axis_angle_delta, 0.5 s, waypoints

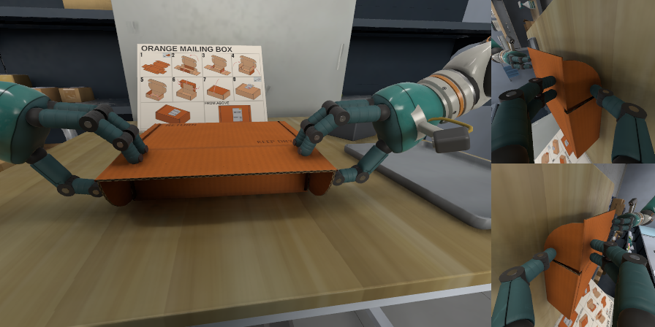R 453 -135 64, 10 85 -52, -15 53 84, 51, tips 0 -35 145, 12 33 147, -12 33 146. L 453 118 63, 9 -83 -55, 16 56 -82, 51, tips 0 35 146, 12 -33 146, -12 -33 147. Base. Head -6 22. Camera 181 -10 175, 92 -10 -37, -10 -99 0

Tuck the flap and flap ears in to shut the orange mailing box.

right position: 0.2 0.2 -0.1; rotation: -0.48 -0.88 -0.02 6.5; gripper: 4.9; thumb: 0.0 0.2 0.0; middle: 0.0 0.0 0.0
left position: 0.0 0.0 -0.3; rotation: 0.00 -0.99 0.12 5.6; gripper: 4.9; thumb: 0.0 -0.1 0.0; index: 0.0 0.2 0.0; middle: 0.0 0.0 0.0
base: 0.0 0.0 0.0
